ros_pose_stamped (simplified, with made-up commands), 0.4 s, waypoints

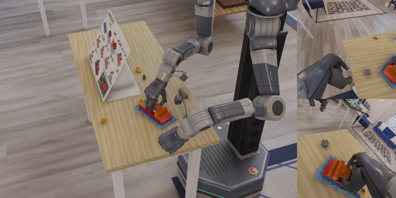R 424 15 47, -5 3 -100, 95 31 -4, 16, tips 17 25 107, 17 67 108, 6 44 64, -10 42 58, -22 41 52. L 478 270 113, -27 -50 -82, -95 0 31, 12, tips 15 -28 124, 15 -66 125, 6 -43 74, -10 -40 66, -21 -39 60. Base. Camera 861 1092 1111, -26 -71 -66, -93 36 -2
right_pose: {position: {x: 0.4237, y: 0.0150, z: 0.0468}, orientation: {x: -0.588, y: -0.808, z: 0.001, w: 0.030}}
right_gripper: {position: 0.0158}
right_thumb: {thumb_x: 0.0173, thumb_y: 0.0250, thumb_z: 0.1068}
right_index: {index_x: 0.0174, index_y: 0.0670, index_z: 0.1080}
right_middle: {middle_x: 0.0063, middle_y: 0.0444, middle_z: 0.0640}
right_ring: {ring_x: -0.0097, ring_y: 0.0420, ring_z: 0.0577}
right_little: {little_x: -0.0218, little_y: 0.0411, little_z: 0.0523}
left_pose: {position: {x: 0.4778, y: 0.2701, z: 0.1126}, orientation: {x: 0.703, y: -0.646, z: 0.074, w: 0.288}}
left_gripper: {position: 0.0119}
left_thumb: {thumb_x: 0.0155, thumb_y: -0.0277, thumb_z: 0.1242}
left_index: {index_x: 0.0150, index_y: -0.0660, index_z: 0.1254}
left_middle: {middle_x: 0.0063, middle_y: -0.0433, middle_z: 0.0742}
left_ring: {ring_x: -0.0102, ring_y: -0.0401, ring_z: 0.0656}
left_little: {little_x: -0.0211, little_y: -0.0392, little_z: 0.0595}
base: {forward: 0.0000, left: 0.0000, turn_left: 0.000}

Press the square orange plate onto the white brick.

right_pose: {position: {x: 0.4232, y: 0.0150, z: 0.0439}, orientation: {x: -0.588, y: -0.809, z: 0.001, w: 0.030}}
right_gripper: {position: 0.0005}
right_thumb: {thumb_x: 0.0170, thumb_y: 0.0274, thumb_z: 0.1053}
right_index: {index_x: 0.0176, index_y: 0.0625, index_z: 0.1064}
right_ring: {ring_x: -0.0098, ring_y: 0.0418, ring_z: 0.0578}
right_little: {little_x: -0.0213, little_y: 0.0407, little_z: 0.0527}
left_pose: {position: {x: 0.4780, y: 0.2703, z: 0.1124}, orientation: {x: 0.703, y: -0.646, z: 0.074, w: 0.288}}
left_gripper: {position: 0.0120}
left_thumb: {thumb_x: 0.0157, thumb_y: -0.0279, thumb_z: 0.1242}
left_index: {index_x: 0.0148, index_y: -0.0656, index_z: 0.1254}
left_middle: {middle_x: 0.0066, middle_y: -0.0437, middle_z: 0.0738}
left_ring: {ring_x: -0.0102, ring_y: -0.0401, ring_z: 0.0658}
left_little: {little_x: -0.0215, little_y: -0.0391, little_z: 0.0589}
base: {forward: -0.0001, left: -0.0002, turn_left: 0.000}
